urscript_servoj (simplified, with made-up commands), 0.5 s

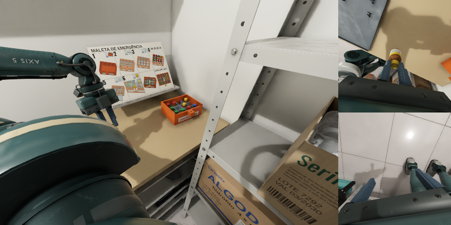R joints -58 4 8 81 -158 25 -39, -104 -300 478, -1 0 -100, -31 95 0, 110. L joints 52 138 -62 126 -50 75 -93, 178 453 1016, 5 -27 -96, 99 17 0, 20. Torso joints 371. Base. Head 46 35. Camera 91 63 1315, 57 58 -58, 72 -70 0
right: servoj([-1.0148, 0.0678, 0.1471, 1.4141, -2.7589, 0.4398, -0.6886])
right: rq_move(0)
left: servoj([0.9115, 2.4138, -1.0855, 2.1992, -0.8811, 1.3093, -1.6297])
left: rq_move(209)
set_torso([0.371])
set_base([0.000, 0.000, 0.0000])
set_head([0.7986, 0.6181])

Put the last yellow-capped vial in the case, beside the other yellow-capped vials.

right: servoj([-1.0144, 0.0674, 0.1476, 1.4145, -2.7600, 0.4414, -0.6883])
left: servoj([0.9134, 2.4151, -1.0868, 2.1997, -0.8807, 1.3084, -1.6307])
left: rq_move(255)
set_base([0.000, 0.000, -0.2095])
set_head([0.7959, 0.6181])
